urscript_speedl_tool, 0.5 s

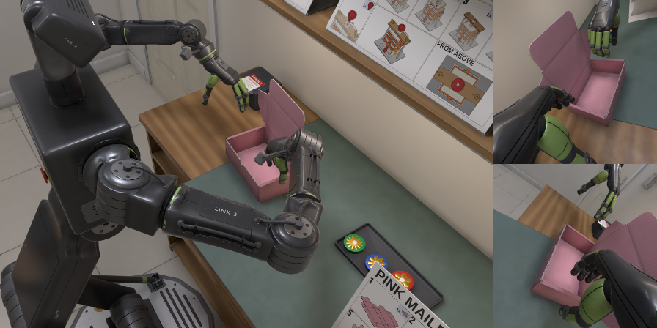R 73 978 925, -2 100 5, -35 -5 94, 52, tips 15 13 124, 22 80 125, 4 78 125, -13 82 122, -27 81 110. L -74 940 1158, -7 97 -24, -96 0 27, 96, tips 15 11 123, 21 -104 124, 4 -105 126, -13 -106 122, -28 -104 103. Base. Camera 1893, -1 72 70, 100 1 0

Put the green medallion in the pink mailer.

speedl(in_tool([-0.014, -0.074, -0.004, 0.05, -0.02, 0.72]), a=5) # right
rq_move(108) # right
set_thumb([0.000, 0.000, 0.000]) # right
set_index([0.000, 0.000, 0.000]) # right
set_middle([0.000, 0.000, 0.000]) # right
set_ring([0.000, 0.000, 0.000]) # right
set_little([-0.002, 0.005, 0.001]) # right
speedl(in_tool([0.001, -0.001, 0.000, 0.00, 0.00, 0.00]), a=5) # left
rq_move(0) # left
set_thumb([0.000, 0.000, 0.000]) # left
set_index([0.000, 0.000, 0.000]) # left
set_middle([0.000, 0.000, 0.000]) # left
set_ring([0.000, 0.000, 0.000]) # left
set_little([0.000, 0.000, 0.000]) # left
set_base([0.000, 0.000, 0.000])
